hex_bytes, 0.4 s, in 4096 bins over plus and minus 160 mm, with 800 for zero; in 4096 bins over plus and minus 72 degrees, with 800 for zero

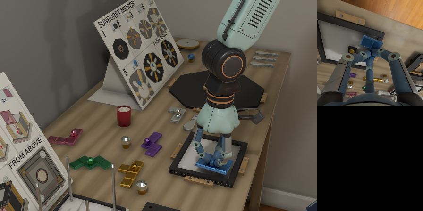R 139 614 871, 0 100 1, -57 0 -82, 8, tips 0 -7 144, 12 6 146, -14 6 146. Base. Camera 671, 0 48 88, 100 -1 0

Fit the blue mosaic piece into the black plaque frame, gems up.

7FF7E58027ED7FA7E4FFF8008577CF8347C180E7CE7D380E800800800
